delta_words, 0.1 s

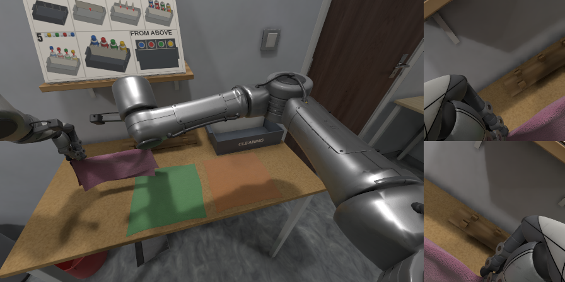R -216 355 430, -6 100 -2, -27 0 96, 0, tips 18 44 133, 26 54 136, 6 56 132, -12 52 132. L -403 357 378, 7 100 1, 27 0 -96, 0, tips 18 -46 132, 26 -53 136, 6 -57 132, -11 -51 132. Base. Head -15 38. Camera 546, 0 62 79, 100 0 0

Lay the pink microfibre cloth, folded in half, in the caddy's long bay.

R up 1 near 1 tipaway 0t504532483i492477488m500496498r500500500 L near 1t503471484i493522488m500504498r500500500 B501443500
